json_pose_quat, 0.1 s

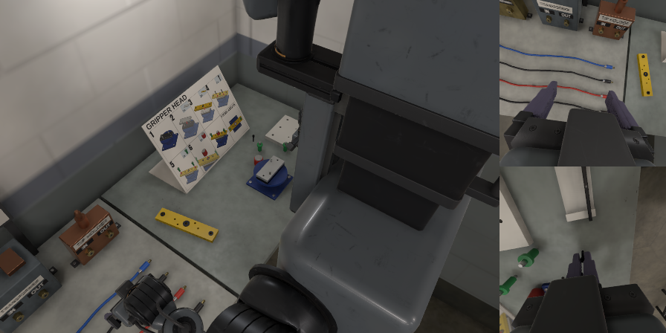R 371 -562 41, -1 0 -100, -100 0 1, 9. L 399 237 255, 57 0 -82, 0 -100 0, 94. Base. Camera -24 343 1116, 38 -53 -76, -81 -58 0
{"right": {"position": [0.371, -0.562, 0.041], "rotation": [0.003, 0.708, -0.707, -0.001], "gripper": 0.009}, "left": {"position": [0.399, 0.237, 0.255], "rotation": [0.001, -0.955, 0.001, -0.297], "gripper": 0.094}, "base": [0.000, 0.000, 0.000]}

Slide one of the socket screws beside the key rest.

{"right": {"position": [0.371, -0.562, 0.042], "gripper": 0.049}}
